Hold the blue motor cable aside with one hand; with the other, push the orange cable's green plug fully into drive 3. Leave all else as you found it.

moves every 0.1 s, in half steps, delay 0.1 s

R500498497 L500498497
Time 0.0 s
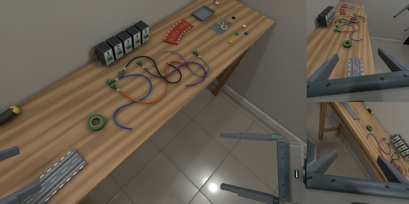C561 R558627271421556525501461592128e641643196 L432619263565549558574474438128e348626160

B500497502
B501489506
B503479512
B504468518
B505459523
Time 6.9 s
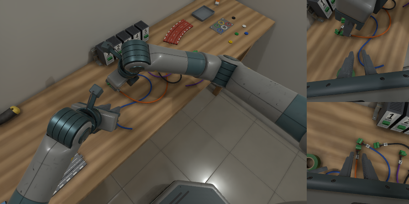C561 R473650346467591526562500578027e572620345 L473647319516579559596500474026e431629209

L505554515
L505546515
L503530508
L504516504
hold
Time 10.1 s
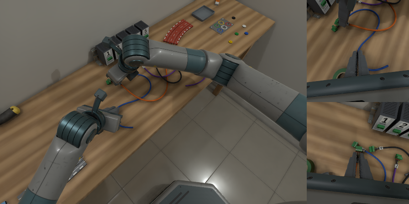C561 R473650354467591527563500578010e574619346 L473655322515579560597500475004e434634209

R557482601500508500500 L464430448
R559490605501510501500 L452442434
R559494605501510501500 L450456430
R559494605501510501500 L463472445
R556496602503510500500 L480486468499502499500
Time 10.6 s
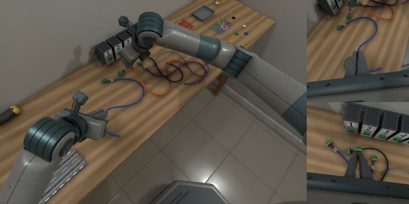C561 R484646374468591528568501574010e584615351 L465643311515579560597501475004e427626201

R536496595
R515498581
R501498552501502501500
hold
R499496507
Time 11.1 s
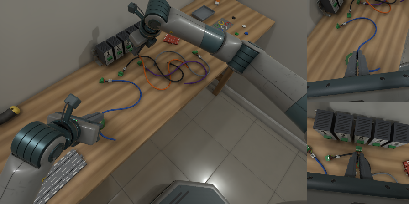C561 R489646390470590530571500571010e589611354 L464642308516579559597500474004e425625197

hold
hold
L501498499
hold
hold
hold
R500498497
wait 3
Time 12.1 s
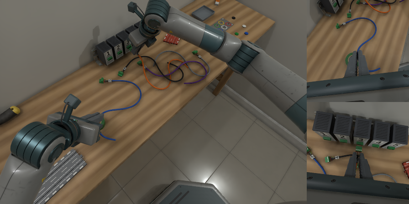C561 R488646391469590531571500571010e589611354 L464642308516579559596500474004e425625197

R500498503
R496498507
R493498510
R492498509
R491498510
R489498512503500503500
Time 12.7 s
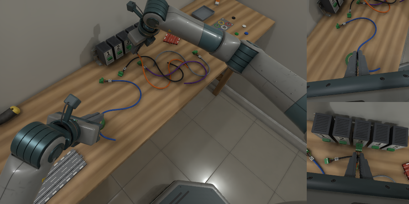C561 R487646392469590530571500571010e587611354 L464642308516579559597500474004e425625197

R487500515504500504500
R485500519506500505500
R483500522
R480500525507500507500
R477500528509502508500
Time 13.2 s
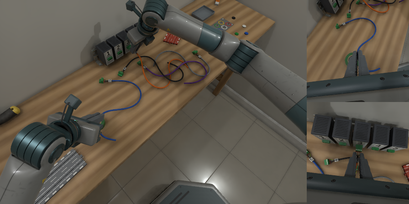C561 R487646393469590530571501571010e586610353 L464641308516579559596500474004e425625197

R477500528509502508500
hold
hold
R480502525509500508500
R481502524
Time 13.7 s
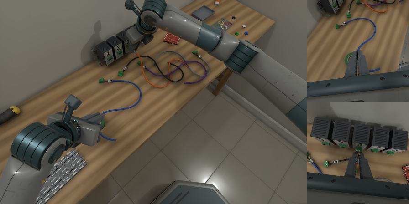C561 R485646394469590530571501571010e584610353 L464641308516579559596500474004e426625197

hold
hold
R489502515507500507500
R496500507504500504500
R503500497501500501500
R508498491500500500500
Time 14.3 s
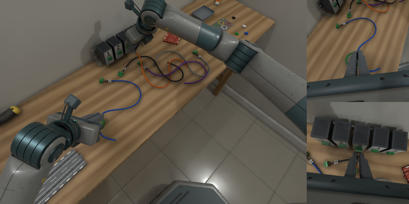C561 R485646394469590531571500571010e585610353 L463642308516579559597500474004e425625197

R508498491
R507498490499500499500
hold
hold
hold
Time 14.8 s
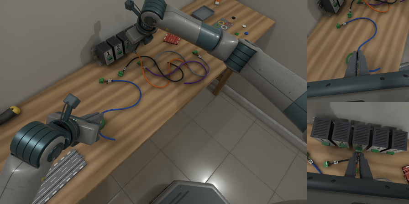C561 R485646394469590531571500571010e586610354 L463642308516579559597500474004e425625197

hold
R508498491497500497516
hold
hold
hold
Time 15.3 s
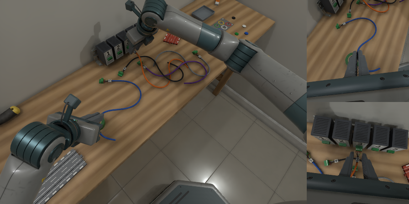C561 R486646393469590531571500570026e586610354 L464642308516579559596500474004e425625197

hold
hold
hold
hold
R512464487503500503500e509498502
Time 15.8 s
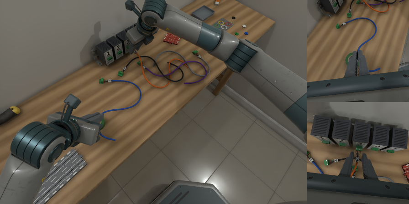C561 R486646393470590530571500570026e586610354 L464642308516579559596500474004e425625197

R524430473507500507500e523494507 L504500501
R539398460516500515500 L518508519
R549390452524500522500 L533520541
R539418463521500519500 L545532557501498501500
R524454476 L548538560
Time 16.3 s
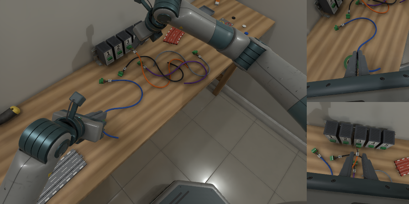C561 R492631387463584538571500570026e593609355 L466644312516579559596500474004e426626200

R509482490 L541544551
L532546540
L521548527
L516546518
L509532511
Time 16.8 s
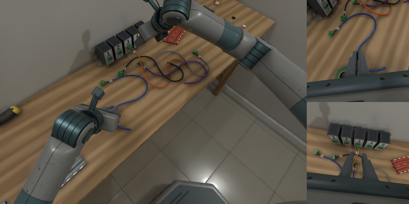C561 R494628386460582541571500570026e598609356 L473654322515579559597500474004e433633209

L507518504
hold
hold
hold
hold
L501498499500500500517
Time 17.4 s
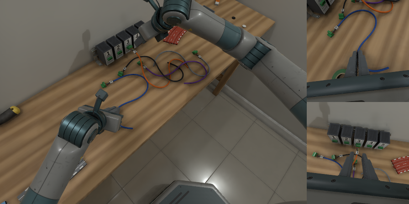C561 R494628386460582541571500570026e598609356 L474657322515579560597500475005e434634209

hold
hold
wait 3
L497464489
L495428479
L491392465
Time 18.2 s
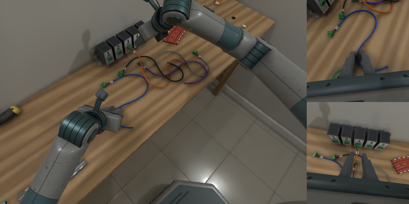C561 R494628386460582541571500570026e598609356 L474656322515579560597500475022e434634209

L491380457
L491406465
L496446478
L498478490
hold
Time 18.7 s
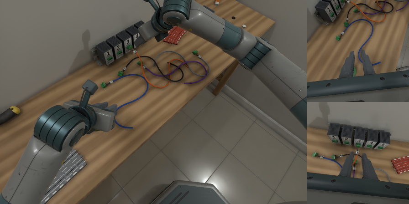C561 R494628386460582541571500570026e598609356 L472637316515579560597501475022e428624209

hold
hold
hold
hold
hold
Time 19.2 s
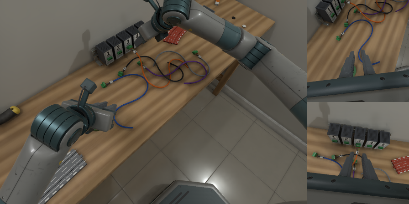C561 R494628386460582541571500570026e598609356 L472636316515579560597500475022e428623209

hold
hold
hold
hold
hold
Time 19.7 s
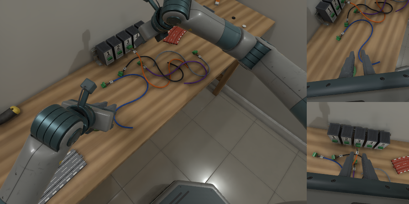C561 R494628386460582541571500570026e598609356 L472636316515579560597500475022e428623209

done
